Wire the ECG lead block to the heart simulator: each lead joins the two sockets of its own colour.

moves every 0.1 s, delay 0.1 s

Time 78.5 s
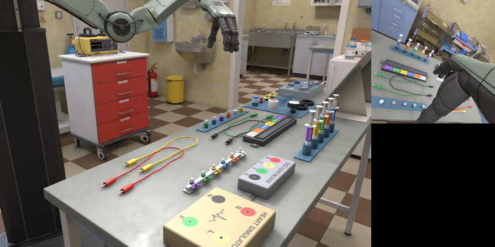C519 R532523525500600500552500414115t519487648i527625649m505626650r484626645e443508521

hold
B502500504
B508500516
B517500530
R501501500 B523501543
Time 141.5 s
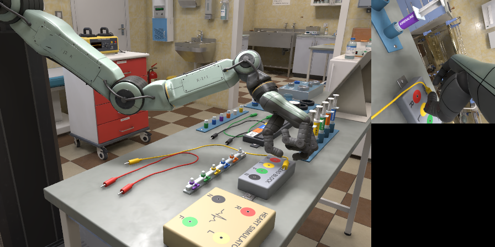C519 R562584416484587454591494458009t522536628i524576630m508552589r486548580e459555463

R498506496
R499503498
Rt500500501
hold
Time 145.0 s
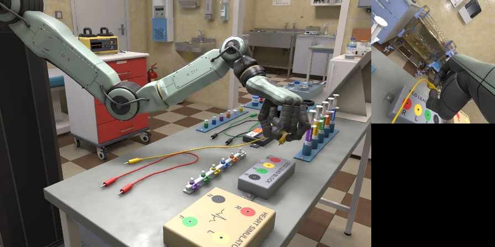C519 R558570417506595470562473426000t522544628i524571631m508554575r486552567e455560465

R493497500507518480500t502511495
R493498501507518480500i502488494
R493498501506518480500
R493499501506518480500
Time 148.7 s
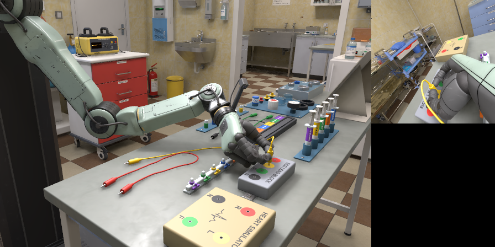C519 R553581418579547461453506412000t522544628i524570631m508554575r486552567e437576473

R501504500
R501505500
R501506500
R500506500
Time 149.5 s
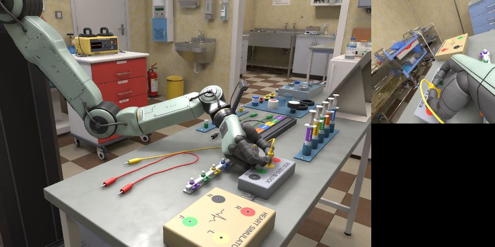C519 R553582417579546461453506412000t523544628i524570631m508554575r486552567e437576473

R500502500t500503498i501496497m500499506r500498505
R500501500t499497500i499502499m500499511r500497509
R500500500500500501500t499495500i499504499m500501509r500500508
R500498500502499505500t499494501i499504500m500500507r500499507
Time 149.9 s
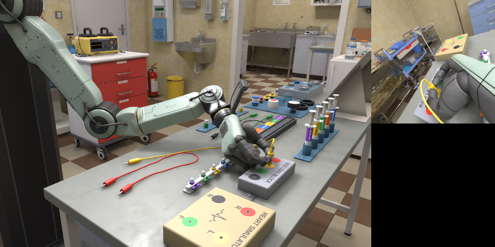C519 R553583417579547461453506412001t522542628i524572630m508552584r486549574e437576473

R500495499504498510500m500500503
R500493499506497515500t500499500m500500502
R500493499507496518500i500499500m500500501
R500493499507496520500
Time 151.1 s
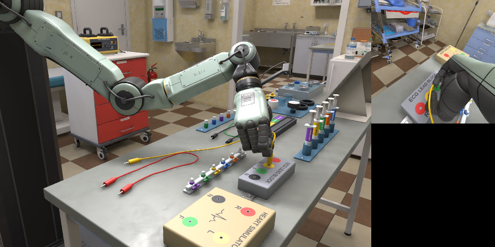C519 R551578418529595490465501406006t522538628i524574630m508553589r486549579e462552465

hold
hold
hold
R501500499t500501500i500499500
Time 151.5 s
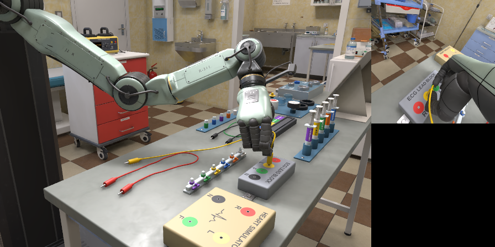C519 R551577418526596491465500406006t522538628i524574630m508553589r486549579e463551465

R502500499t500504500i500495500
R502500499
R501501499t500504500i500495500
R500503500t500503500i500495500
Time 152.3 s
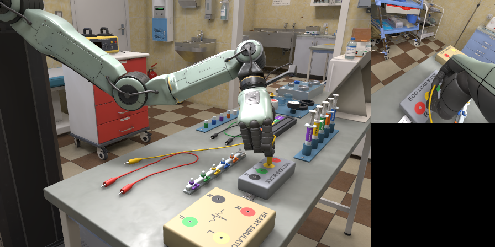C519 R552579418527596490465500406000t522544628i525566631m508553589r486549579e462551465

R498520500m500500497r500500497
R499517500m500500496r500500497
R499514500t500504500r500500497
R501507499
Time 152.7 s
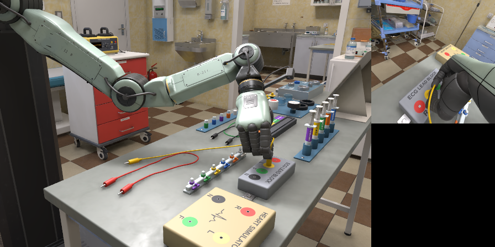C519 R551580418527596490465500406000t523543627i525566630m508553585r486549576e462552465

R502499499
R502498499
Rm500500499
Rt501504499i500496498m500500498r500501499
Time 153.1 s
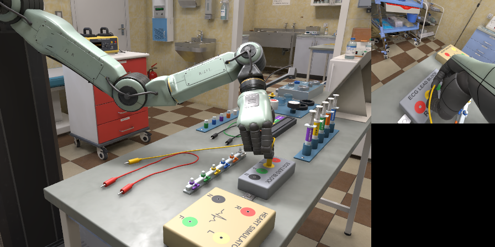C519 R552580418526596491465500406000t522544628i525566631m508553585r487549575e462551464

Rt501505498i501495497r500501498
Rm500500498
R499499500t501502499i500498498m500500501r500500501
R497499501t501496500i499505499m500500504r500499504
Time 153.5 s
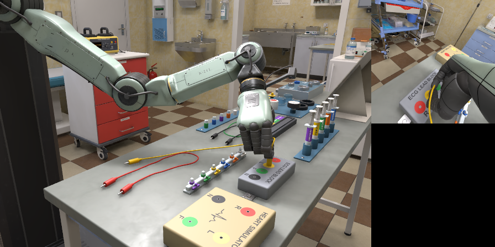C519 R551580418526596491465500406000t522544628i525565631m508553583r486550573e462551465

R490497504t501492501i499510500m499500506r500499506
R482494507i499510501m500499504r500499505
R473491509499496501500m500500503
R467490510498492503500t499499500
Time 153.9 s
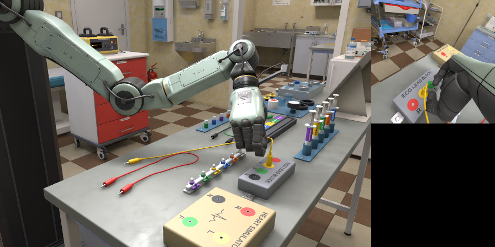C519 R544577420526596491467500405008t523537629i524576631m508552589r487548580e457558466

R466491509496487505500
R467491508495482508500
R467493507494480510500
R468495507494480511500
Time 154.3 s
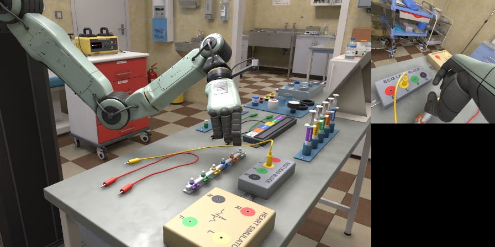C519 R529573424518598489492490401009t522537629i524576631m508553589r487548580e446569469

R468498508494481512500
R467499508493482513500
R467499508493483514500
R467500508494483514500
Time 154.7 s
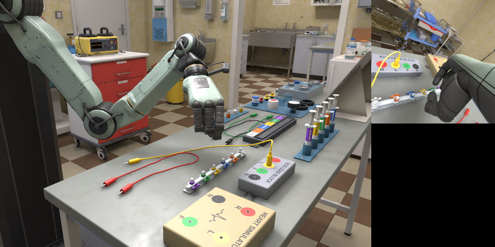C519 R514572427504598482523482404009t522537629i524576631m508553589r487548580e435577471

R466502509494483514500
R465503509493483514500
R465503510493484514500
R465505510494485514500
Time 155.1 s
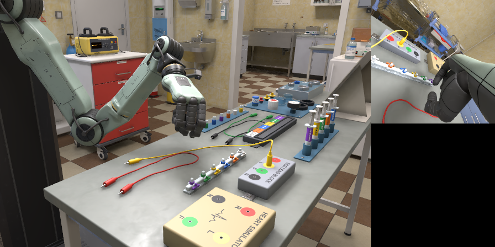C519 R497573431490595471551480416009t522537629i524576631m508553589r487548580e423584474

R464507511494485514500
R463509511495485514500
R463512509496488513500
R465516508497492511500
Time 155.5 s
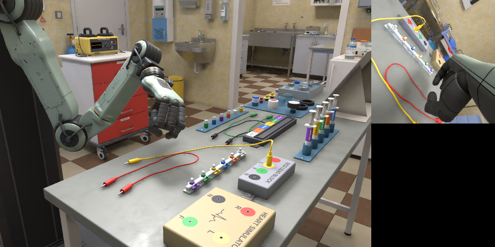C519 R481577435479589460571486431009t522537629i524576631m508553589r487548580e408589476

R471519505500496508500
R478519502502500506500
R486515500503502504500
R491510500502502502500
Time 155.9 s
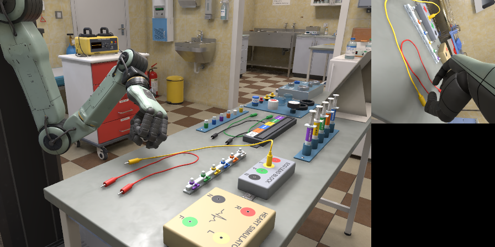C519 R470584436472587460574493433009t522537629i524576631m508553589r487548580e397592476

R496505501501501501500
hold
R500500500
hold
hold
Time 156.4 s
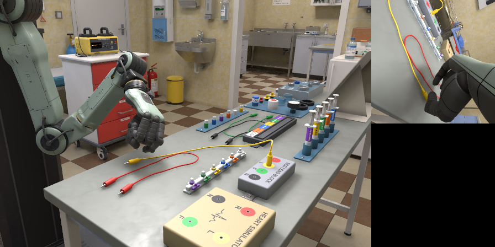C519 R469586436471587461573494432009t522537629i524576631m508553589r487548580e396592476

R497507498
R493514496501499501500
R492516494
R493515494
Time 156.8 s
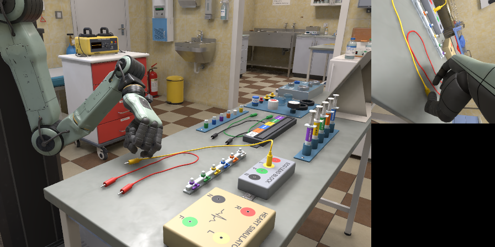C519 R467590435470587462574496433009t522537629i524576631m508553589r487548580e391592476

R495512495
R497508497
hold
hold
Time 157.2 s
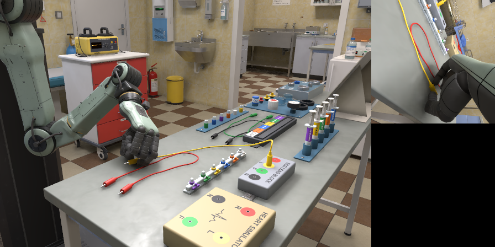C519 R465594433471588462574495433008t522537629i524576630m508553589r487548580e387593476

R500502499t501503500i500497500
Rt501505500i500495500
R499503500
Ri500495500
hold
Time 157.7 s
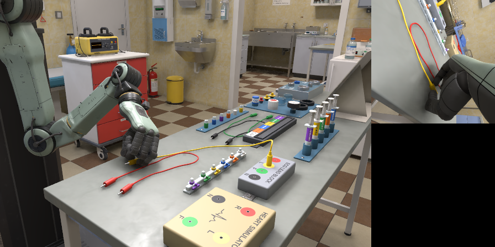C519 R465594433471588462574495433002t522541628i524573630m508553589r487548580e387593476

Rt500502500i500495500
Rt500499500i500499500
Rt501504498i501495498m500500498r500500498
Rt502508495i502491495m500499496r500500496
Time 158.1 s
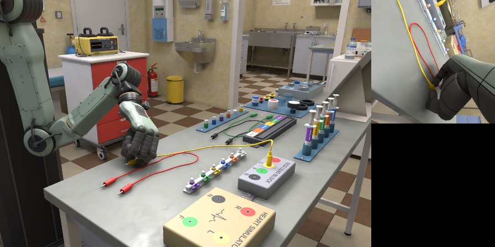C519 R465594433471588462574495433001t522542628i524571630m508553589r487548580e387593476

Rt502510495i502490495
Rt502511495i502489495m500500496r500500496
Rm500500496r500500497
Rm500500496r500500497
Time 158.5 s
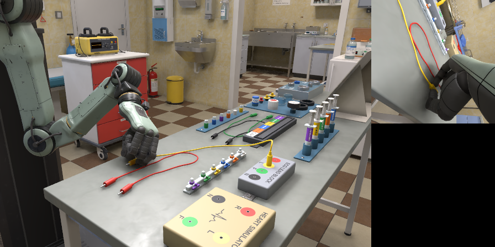C519 R465594433471588462574495433000t522543628i525570629m508552584r487548575e387593476

Rm500500496r500501497
hold
R501498500m500500496r500501497
R503488500
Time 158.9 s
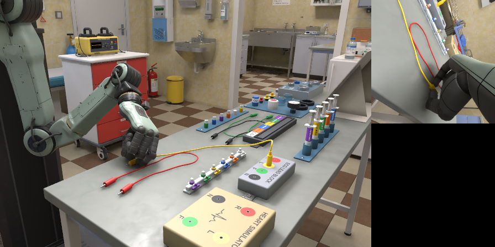C519 R465594433471588462574495433000t522542628i525570630m508552579r487549571e388593476

R508478495500501498500t502510495i502491496m500501497r500501497
R515472487500504495500t501506497i501495498
R519474480501507491500t501505498i500496499m500502499r500502498
R521479475503509486500
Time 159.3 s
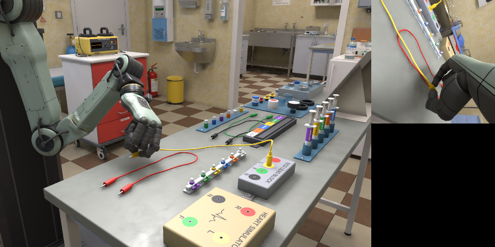C519 R470584429474589463571492430000t522542628i525569630m508553576r486550568e399591474

R520484472503511482500i500496498
R518488472503512481500t501507497i501493497
R517492474504512480500t501508496i501492496
R517493474504512480500t502510496i502491496
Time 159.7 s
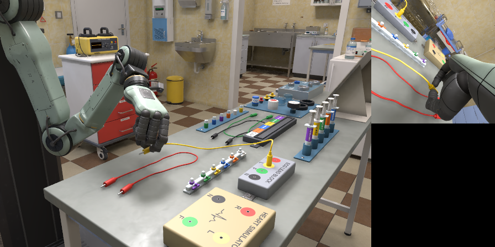C519 R480578418493596472554480418000t522542628i524569631m508554576r486552567e406590470

R516494474504512480500t502511495i502490495
R515495475504512479500t502512494i502489494
R514495476505512479500t502513493i502488493
R514495476505512479500
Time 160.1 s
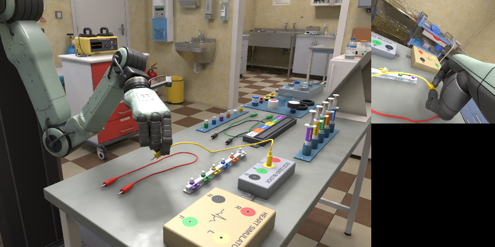C519 R488575407518596478530474408000t522543629i524569631m508554576r486552567e407589466

R514496475505512479500
R513497475505512479500
R513497475505512479500
R514496475505512479500
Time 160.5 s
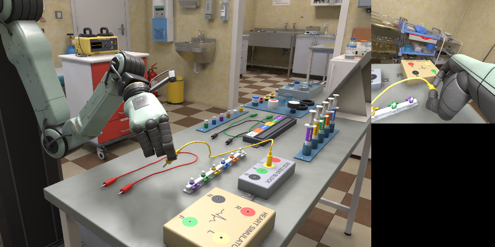C519 R496573394546587481502477403000t522543629i524569631m508554576r486552567e407589463

R514496475505511480500
R514496474505511480500
R514496472505511479500
R514496469505510480500
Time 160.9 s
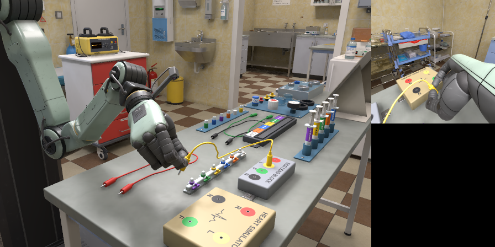C519 R502570384565573478482487402000t522543629i524569631m508554576r486552567e409588460

R516495465504509483500
R518494458503507487500
R517495453502504491500
R514497452501502496500
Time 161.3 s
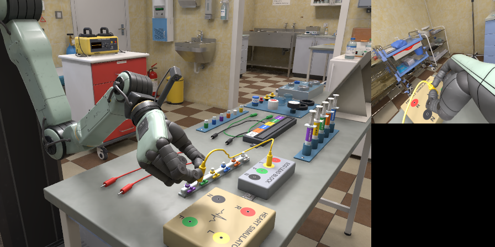C519 R511568367577558474469499405000t522543629i524569631m508554576r486552567e415584451

R511504458500501499500
R509513471
R508518483
R506516492
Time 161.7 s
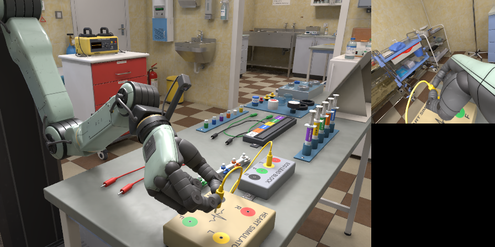C519 R516571350579556474468501405000t522543629i524569631m508554576r486552567e419580444

R504511498
Rt502511494i502489494
R500502501t502507496i502493496
Rt502506497i501495497
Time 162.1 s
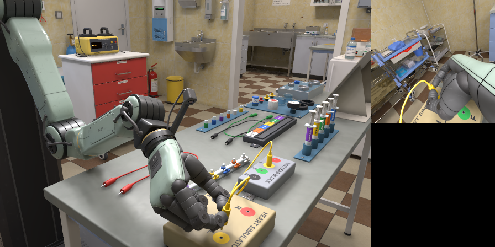C519 R517574349578556474468500405000t522543629i524569631m508554576r486552567e419580444

hold
hold
hold
R501504499502500503500
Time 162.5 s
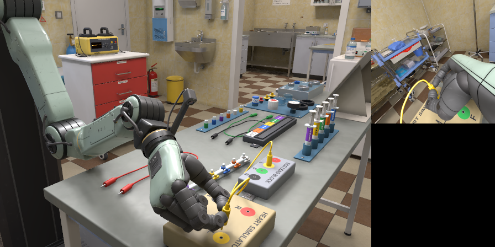C519 R517574349578556474468500405000t523542629i524569631m508554576r486552567e419580444

R502508499503500505500
R502508499502500504500
R501507500
R500506500
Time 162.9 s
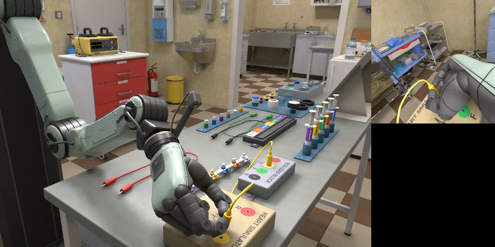C519 R518578349575561475468501405000t523542629i524569631m508554576r486552567e420579443

R499505500
R498503500
R497501501
R496500501t500507497i501493497
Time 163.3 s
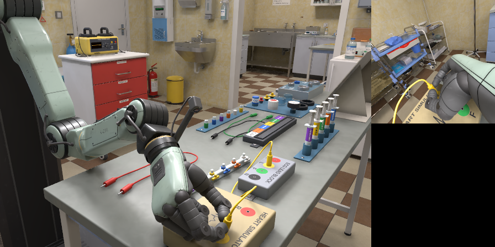C519 R517579349575561475468501405000t524542629i524569630m508554576r486552567e420580444

R496500501t499506497i501494497
hold
Ri501495498
hold
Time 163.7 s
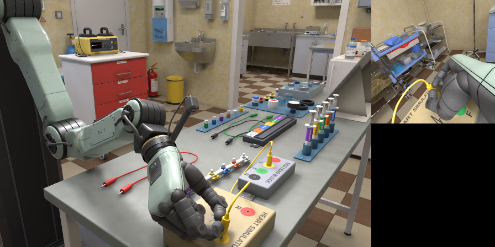C519 R516579349575561475468501405000t523545627i525566629m508554576r486552567e419580444

Rt500504499i500497499
Rt499498502i499501502m500498514r500497513
Rt500501502i500499502
Rt500502502
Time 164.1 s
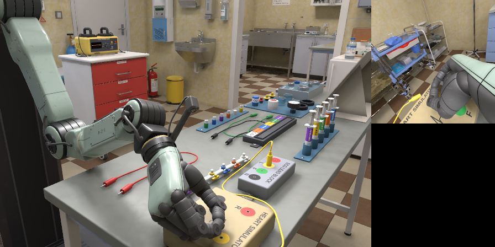C519 R516579349575561475468501405000t522547627i525565630m508552584r487549574e419580444

Rt500504501i500498500
Rt500501499i500497499m500500499r500500499
Rt500501499m500500497r500500496
Rm500500496
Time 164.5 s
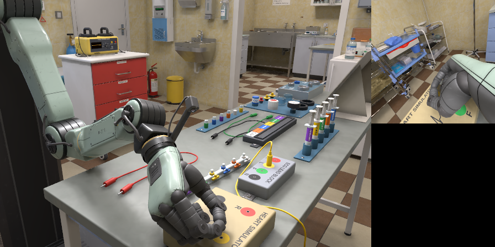C519 R516579349575561475468501405000t522548629i525564631m508552588r487549579e419580444

Rm500500496r500500496
Rm500500497
Rm500500498r500501498
Rm500500498
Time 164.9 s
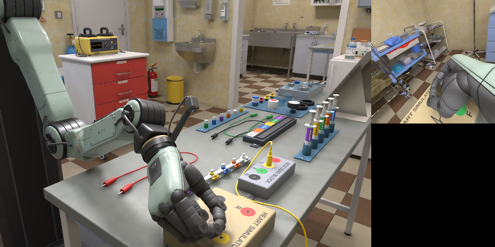C519 R516579349575561475468501405000t522548629i525563631m508552584r487549574e419580444

hold
hold
hold
hold
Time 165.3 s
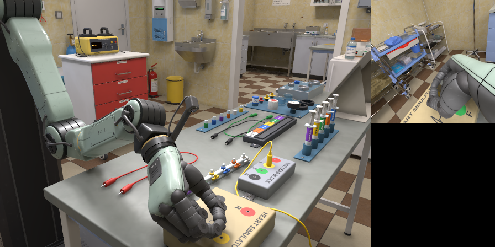C519 R516579349575561475468501405000t522548629i525563631m509552582r487550573e419580444

hold
hold
hold
hold
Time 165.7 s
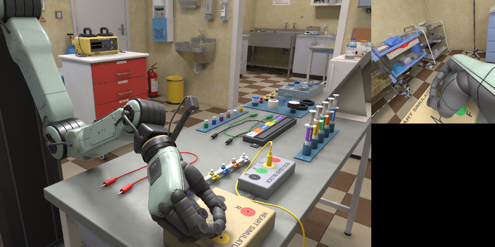C519 R516579349575561475468501405000t522548629i525563631m509552582r487550573e419580444

hold
hold
hold
hold
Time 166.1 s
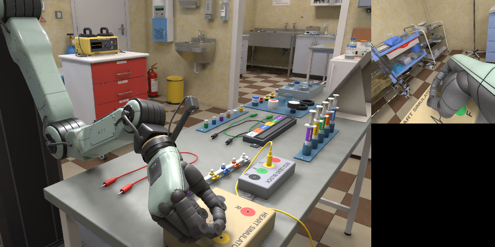C519 R516579349575561475468501405000t522548629i525563631m509552582r487550573e419580444

hold
hold
Rt500501499
hold
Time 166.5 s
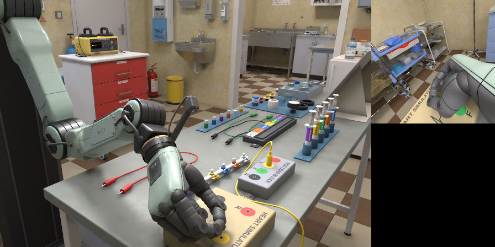C519 R516579349575561475468501405000t522548629i525563631m509552582r487550573e419580444

Ri501499499
hold
hold
hold
